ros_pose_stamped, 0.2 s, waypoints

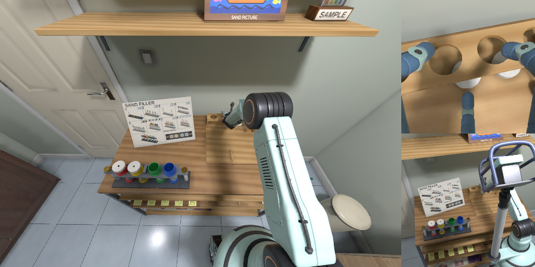R 759 2 106, 77 -18 -61, -49 -77 -40, 86, tips 0 -51 147, 44 26 147, -44 25 147. Base. Head 0 50. Camera 45 210 768, 64 0 -76, 0 -100 0
pose: {position: {x: 0.7585, y: 0.0025, z: 0.1057}, orientation: {x: -0.834, y: 0.330, z: -0.438, w: 0.064}}
gripper: {position: 0.0859}
thumb: {thumb_x: 0.0000, thumb_y: -0.0511, thumb_z: 0.1468}
index: {index_x: 0.0441, index_y: 0.0255, index_z: 0.1468}
middle: {middle_x: -0.0440, middle_y: 0.0253, middle_z: 0.1468}
base: {forward: 0.0000, left: 0.0000, turn_left: 0.000}
head: {pan: 0.000, tilt: 0.871}

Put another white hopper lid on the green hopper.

pose: {position: {x: 0.7736, y: 0.0025, z: 0.0927}, orientation: {x: -0.832, y: 0.330, z: -0.441, w: 0.065}}
gripper: {position: 0.0862}
index: {index_x: 0.0446, index_y: 0.0254, index_z: 0.1465}
middle: {middle_x: -0.0446, middle_y: 0.0252, middle_z: 0.1464}
base: {forward: -0.0001, left: 0.0002, turn_left: 0.000}
head: {pan: -0.003, tilt: 0.870}
